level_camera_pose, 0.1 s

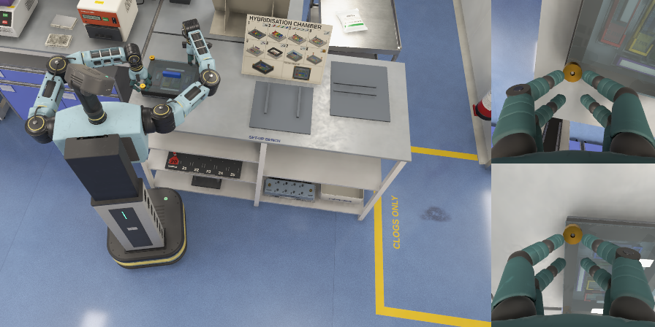R -211 1569 1454, 0 100 0, -6 0 -100, 21, tips 18 -19 131, 19 19 131, -19 18 131, -19 -18 131. L -457 1570 1285, 0 100 0, 99 0 14, 21, tips 19 19 131, 19 -19 131, -19 -18 131, -19 18 131. Base. Camera 1660, 2 88 48, 100 -3 0
R447892613500600500494500400021t500500500i500500500m500500500r500500500 L386892571500600500599500514021t500500500i500500500m500500500r500500500 B500500500

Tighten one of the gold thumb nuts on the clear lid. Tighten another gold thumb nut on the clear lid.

R448892611500600500553500415021i500501500 L388892572500600500572500569022t500500499i500499500
